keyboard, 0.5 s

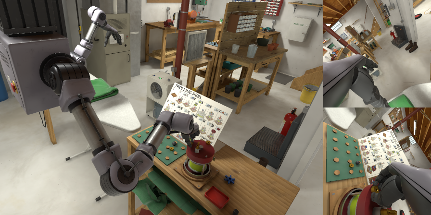R 181 645 780, 33 94 0, 14 -4 99, 16, tips 14 32 123, 22 63 125, 5 62 124, -11 40 62, -27 37 56. L -308 390 1478, 0 100 0, -73 0 -68, 96, tips 15 12 123, 26 -105 124, 5 -106 125, -16 -106 122, -40 -102 103. Base. Camera 805, 4 51 86, 100 -7 0

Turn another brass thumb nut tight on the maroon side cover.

R> d2 e60 x15 thumb 0 -6 2 index 1 2 1 middle 0 3 1 ring 0 1 -4 little 0 1 -3
